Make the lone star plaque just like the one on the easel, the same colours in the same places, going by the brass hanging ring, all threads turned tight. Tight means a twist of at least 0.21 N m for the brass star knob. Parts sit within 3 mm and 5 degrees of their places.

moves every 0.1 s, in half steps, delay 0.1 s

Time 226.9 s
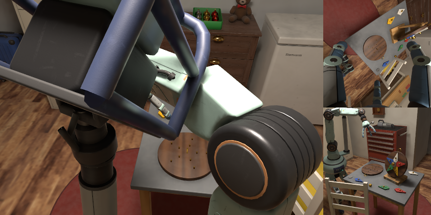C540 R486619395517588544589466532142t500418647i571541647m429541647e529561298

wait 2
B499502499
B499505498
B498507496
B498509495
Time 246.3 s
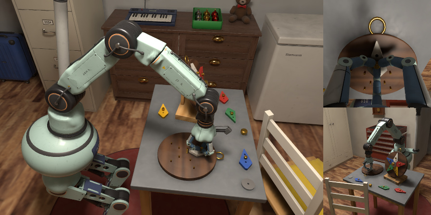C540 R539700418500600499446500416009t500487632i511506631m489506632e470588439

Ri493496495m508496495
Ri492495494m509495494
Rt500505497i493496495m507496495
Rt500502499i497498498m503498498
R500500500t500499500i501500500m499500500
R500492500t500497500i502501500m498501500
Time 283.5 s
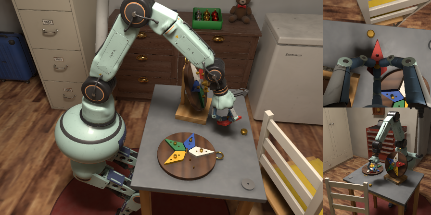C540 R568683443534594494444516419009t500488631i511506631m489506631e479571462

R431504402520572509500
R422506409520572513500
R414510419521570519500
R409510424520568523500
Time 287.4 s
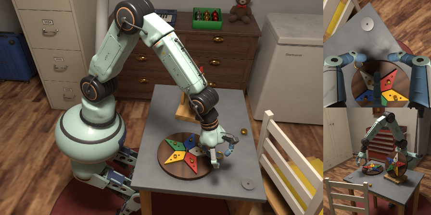C540 R556686394530594482412520457054t500465636i530518636m469518637e483576445

R584526470483446507500
R559522478487462504500
R536516486490476502500
R517508493
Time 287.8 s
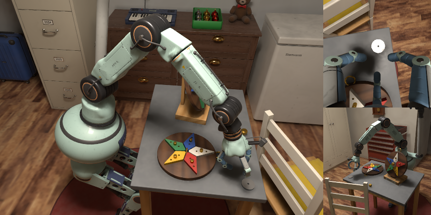C540 R571691389531593482430509429054t500465636i530518636m469518637e491584441

hold
hold
R498500500500500500500
R500500500
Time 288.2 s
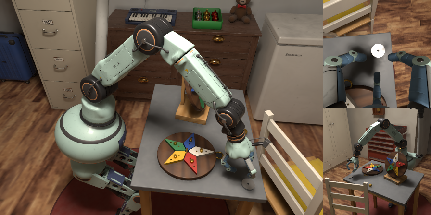C540 R573692388532593481434508425054t500465636i530518636m469518637e492585440

R504504497503500506500
R507510495506500511500
R515520492511500518500
R518528487516500526500
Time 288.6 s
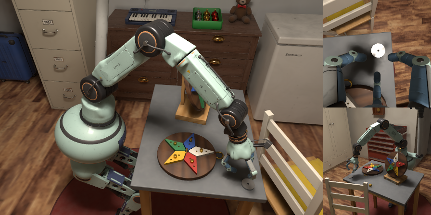C540 R574693387528595483434507425054t500465636i530518636m469518637e494588439

R520534485517500532500
R520538485517500530500
R516538489514500524500
R509534492508500515500
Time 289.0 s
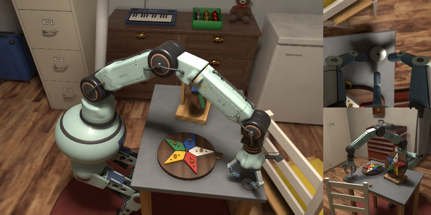C540 R578700385507600496433502426054t500465636i530518636m469518637e505605431

R506530497503500508500
R502526500
R500520500
R500512500
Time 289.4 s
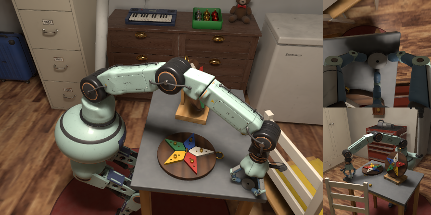C540 R579708384499600500433499426054t500465636i530518636m469518637e509616427

hold
R500502500
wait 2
R500506500t500506497i496498496m504498496
R500510500
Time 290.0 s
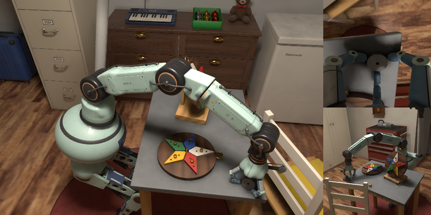C540 R579709384499600500433499426052t500467635i529517636m470517636e509616427

R500510500i496498497m504498497
Rt500501499i497498499m504498499
Ri496497500m504497500
Ri500499500m500499500
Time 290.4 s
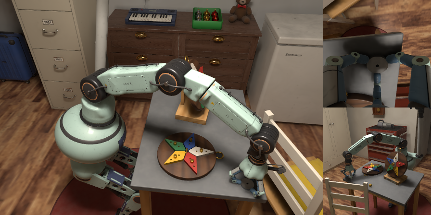C540 R579709384500600500433499426044t500471632i526515633m474515633e510616427

Rt500498501i498499499m502499499
Rt500500501i495498498m504498498
Rt500503500i493496497m507496497
hold
R502500500m507497497
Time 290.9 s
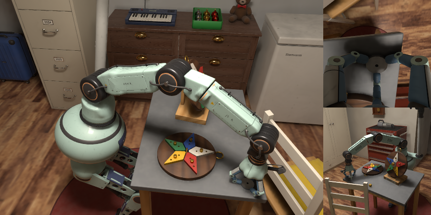C540 R579710384500600500433500426041t500471633i525513632m475514632e510616427

R500492500
R500480500t500503499
R496458501500500498500i494498497
R491440506497498494500
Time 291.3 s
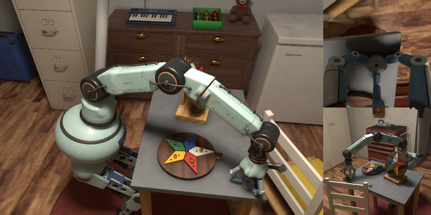C540 R579707384500600500433500426041t500471633i525513632m475513632e509615427

R476434516492492487500
R460434527489488480500
R441436536483484472500i494498498
R428442544479478471500
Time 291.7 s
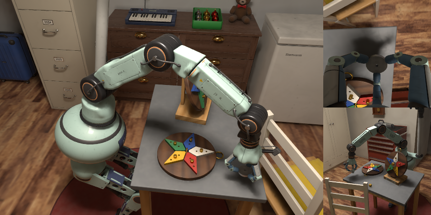C540 R573692388513599493438502422041t500471633i525513632m475513632e501597434

R416456554480476477500
R408472557482474487500
R402488560488472498500t500503498
R401500563493470509500
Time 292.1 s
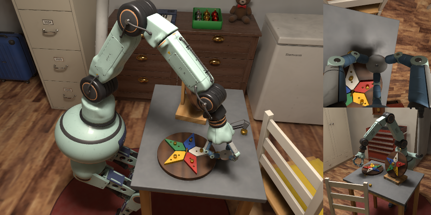C540 R555683399530594483454498411041t500471633i525513632m475513632e480574448

R406510560501472520500m506497498
R414516556509474529500
R425522549514476534500
R436530541516480536500
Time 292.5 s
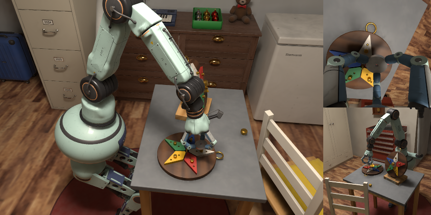C540 R534685412519598489475495403041t500471633i525513632m475514632e468566456

R452534530515484530500
R467536522512490522500
R482530511506494513500
R492522503
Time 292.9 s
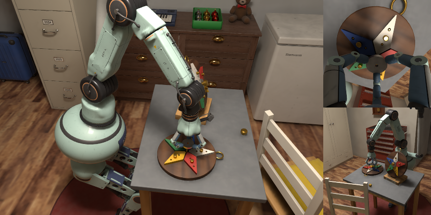C540 R524693419501600500486500401041t500471633i525513632m475513632e472568454

R498512500
hold
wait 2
R502500500
R502500498
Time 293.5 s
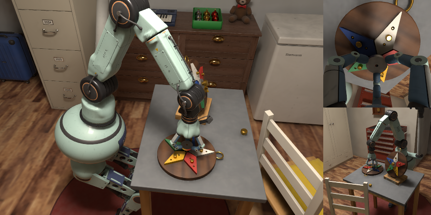C540 R524694419500600500486500401041t500471633i525513632m475513632e473569453

R502504498
R502508498
R502510498500500502500
R500510500
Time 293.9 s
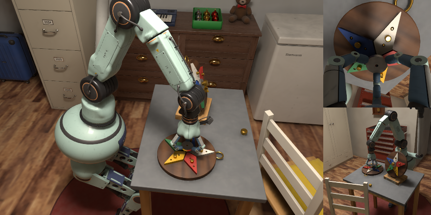C540 R524695418500600500486500401041t500471633i525513632m475513632e474569453

R500508500
R500506500
hold
hold
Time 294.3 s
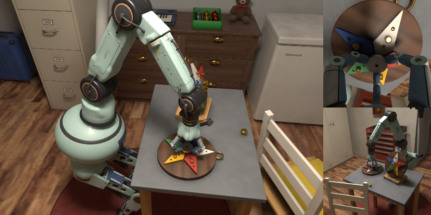C540 R524697418499600500486500401041t500471633i525513632m475513632e476570452

hold
R500502500
R500508500i495497498
R500514500
R500518500
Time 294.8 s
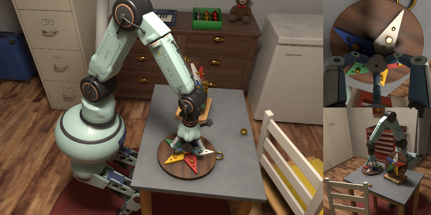C540 R524698418499600500486500401041t500471633i525513632m475513632e476571452

R500516500
R500510500
hold
hold
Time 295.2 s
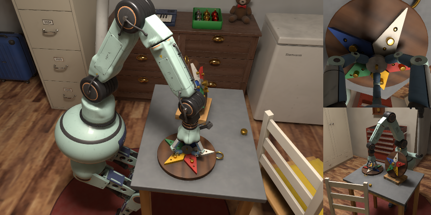C540 R524701418499600500486500401041t500471632i525513632m475513632e478572450

Ri496498499m504498498
R502496500t500501500i499499500m502499500
R500488500t500499500i501500500m499500500
R500480502t500497500i503502499m497502500
R505470503499496496500t500496501i504503502m496502502
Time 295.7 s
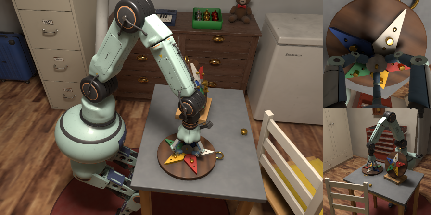C540 R524699418499600500486500401044t500470633i526513633m474514633e477571451

R511462506497488492500
R523460515494474489500i502502503m498502502
R536464523491460483500
R547472529484448478500
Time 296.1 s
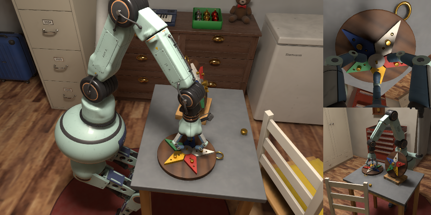C540 R529691420507600497501497400052t500466634i530516635m471516635e471567456

R556478533480440475500i500501500
R561482537480436479500
R567486538477430483500t500500501
R578490542476422490500t500499502
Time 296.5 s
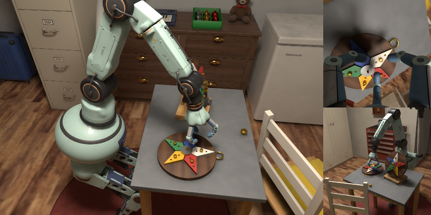C540 R540687427523597491538482409052t500466634i530517635m471517635e468566459

R582496545475418498500
R587500549474414502500
R591504550474410502500
R591510550474410504500
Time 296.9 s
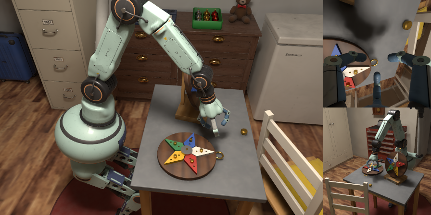C540 R558686437532594491582467454053t500465636i530517635m471517635e475569460

R591514550472410504500
R585518547474416502500
R571518539478428500500
R551514528484448499500
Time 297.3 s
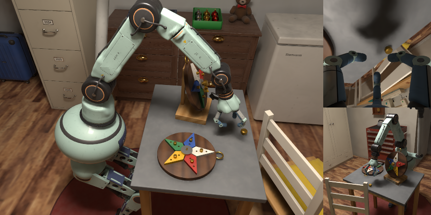C540 R578689447534594494592468521053t500465636i530517635m471517635e488576461

R531510517490466500500
R513504508496484499500
hold
R500500500
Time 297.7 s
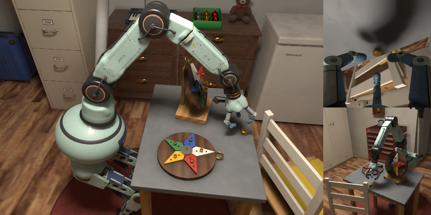C540 R586691452536593496582471549053t500465636i530517635m471517635e493581462

hold
R502500500500500502500t500505497i496497497m504498497
R504504499501500506500t500506497m504498498
R510510498502500514500i496498498m504498498
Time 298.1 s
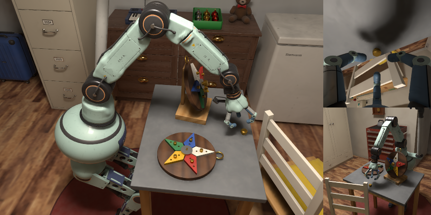C540 R586691452535594496582471549048t500468634i528516634m472516633e494581462

R519518495502500524500i497498499m503498499
R525526494503500534500m502499500
R528532496504500536500
R526534496503500534500i497498499m503498499
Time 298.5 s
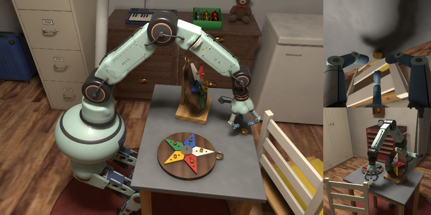C540 R589695451519598498586485549041t500471633i525514632m475514632e502589461

R516534497502500524500t500501500i499500500m501500500
R508534497502500512500
R504532499501500504500t500501500
R502528500
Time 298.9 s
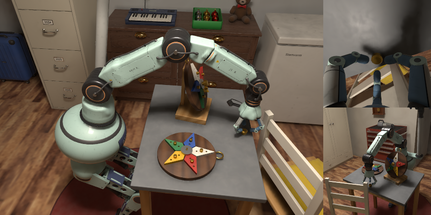C540 R592703450500600500587500549039t500472633i523513632m477513632e513604459

R500522500
R500514500
hold
hold
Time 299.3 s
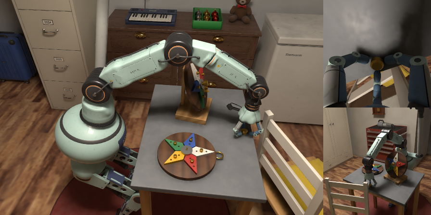C540 R592707450500600500587500549039t500472633i523514632m477514632e514606459

hold
Rt500505500i496498500m504497500
hold
Rt500505500i496498500m504497500
Rt500504500i496498500m504498500
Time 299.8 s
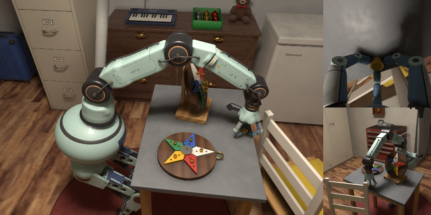C540 R592708450500600500587500549031t500476633i520512632m480512633e514606459

Rt500498500i496497500m504498500
Ri501500500m504498500
Rt500500499i500499500m501500500
Rt500505498i495498497m504498497
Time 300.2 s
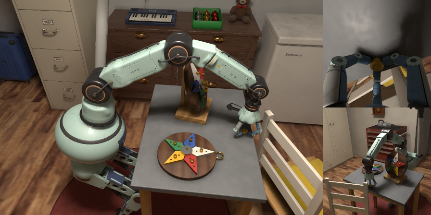C540 R592708450500600500587500549028t500476633i519511633m483510633e514606459

Rt500508497i490495495m508496495
Rt500507497i490494494m509495494
R500494500t500504498i493495496m507497496
R500484500t500504498
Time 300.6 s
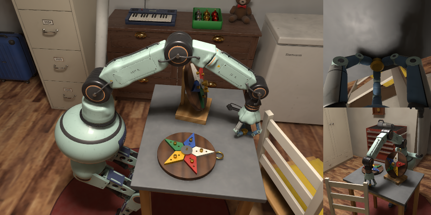C540 R592708450500600500587500548024t500479632i518510632m484509632e514606459

R498468498i493496496
R493452497500496498500
R483442493499488492500t500505497
R465438485495476485500t500506497i491495495m508496496
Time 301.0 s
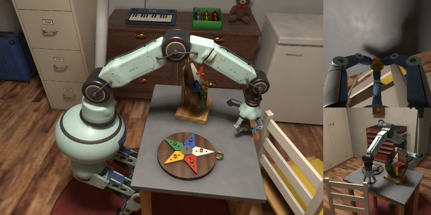C540 R591699450502600500586499551024t500479632i518510632m484509632e512603459

R448444478492464477500t500507496i490494494m509496494
R430450471487454470500
R419458464481446471500
R411466462478440477500
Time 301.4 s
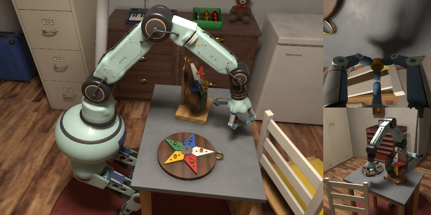C540 R577687443525597495562489578024t500479632i518510632m484509631e490578460

R404478457476434488500
R397488454471430499500
R393496451469426509500
R395502450472428517500
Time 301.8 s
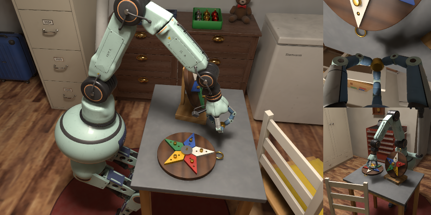C540 R558683434533594491520502598024t500479632i518510632m484509631e475569460

R403508453480430524500
R412512456489434530500
R421514460496440535500
R429520465500444536500
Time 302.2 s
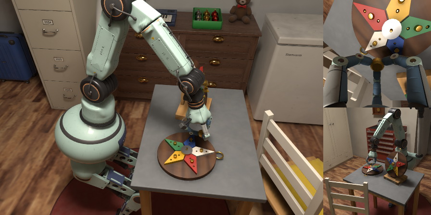C540 R537685424520598493468513594024t500479632i518510632m484509631e467565459

R440524469503454532500
R458528476506466523500
R473530486505478515500
R489524494
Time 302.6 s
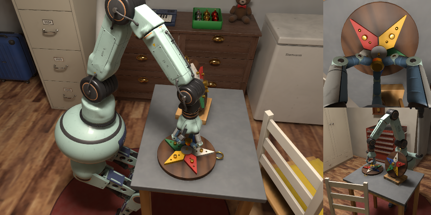C540 R525690419502600500438501579024t500479632i518510632m484509631e470567455

R498514498i490494493m509497495
R500506500500500502500
hold
hold
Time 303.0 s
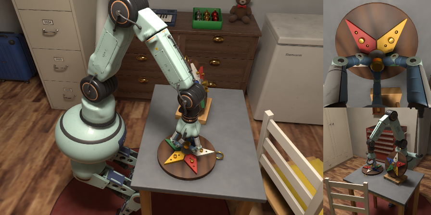C540 R524693418499600500437499578023t500479632i517510632m484509631e473569453

R500500502
R502500502
R502502502
R502506502
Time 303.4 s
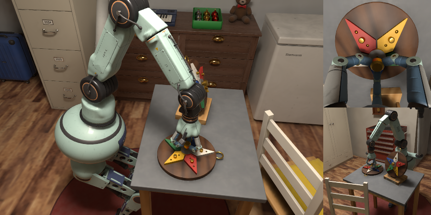C540 R524693419499600500437499578023t500479632i517510632m484509631e473569453

R502510502
R500510502
R500508500
R500506500
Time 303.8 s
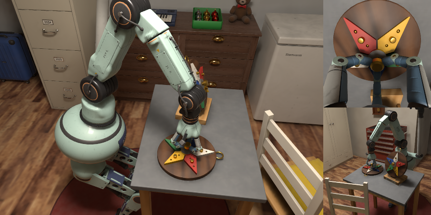C540 R524695419499600500437499578023t500479631i517510631m484509631e474569453

hold
hold
hold
R500502500498502500500m509497496
R500504500498504500500
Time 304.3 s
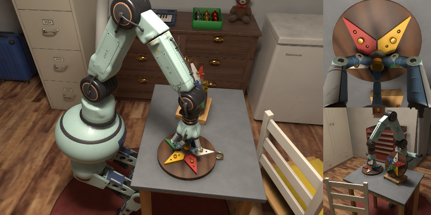C540 R524696419499600500437499578023t500479631i518510632m484509631e475570452

R500506502500504500500
R500506500500512500500
R500504500500552498500
R500502502500594498500
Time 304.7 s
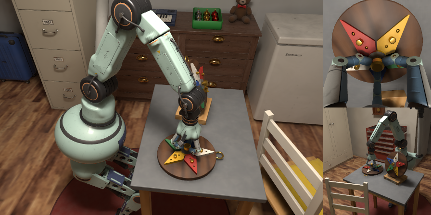C540 R524697419500600499445500584023t500479631i518510631m485509632e475570452

R500502500500614500500
R500504500502616500500
R500502502500618500500
R498502502500616500500
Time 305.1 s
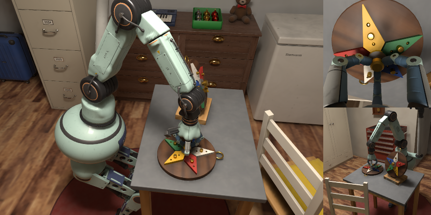C540 R524697418500600500526500597023t500479631i518510631m485509632e475570452

R498502502500618500500
R498502502500616500500
R498502502500618500500
R499502504502618500500
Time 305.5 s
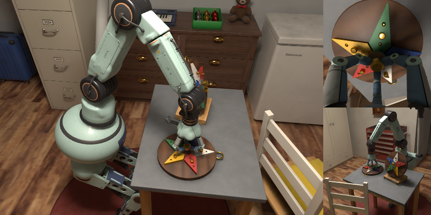C540 R524697418500600499595501531024t500479631i518509631m484509632e475570452

R499502504502616500500
R501502504500618500500t500507496i490496495
R501502504500618500500
R501502504500616500500
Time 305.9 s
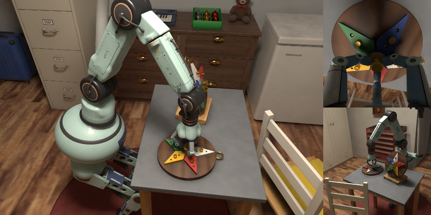C540 R524697418500600500590500456024t500479631i517510631m484510632e475570452

R501502504500616500500
R501502504500618500500
R501502504500618500500
R503502504500618500500
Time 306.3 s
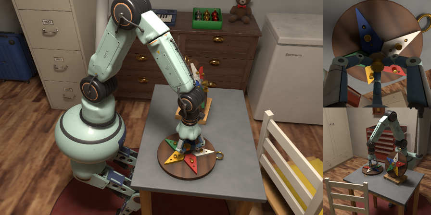C540 R524697419500600500524500403024t500480631i517511631m484510632e475570452

R502502502500618500500
R502502502500616498500
R502502502500616498500t500505497i490494494m510495494
R502502502500618500500
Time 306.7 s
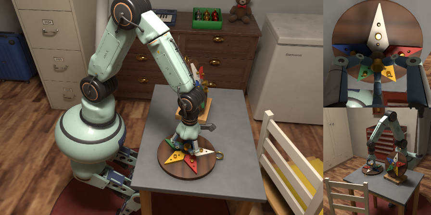C540 R524697419500600500440500420024t500480631i517511632m484511632e475570452

R502502502500618500500
R502502502500618500500
R500502502500618500500
R500502502500608500500
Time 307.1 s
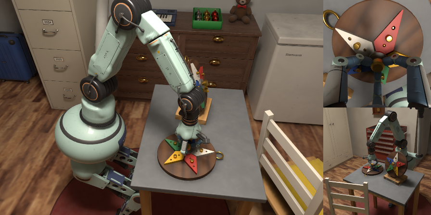C540 R524697419500600500400500507024t500480631i518511632m485510631e475570452

R500502502500568500500
hold
R500502502500504500500
hold
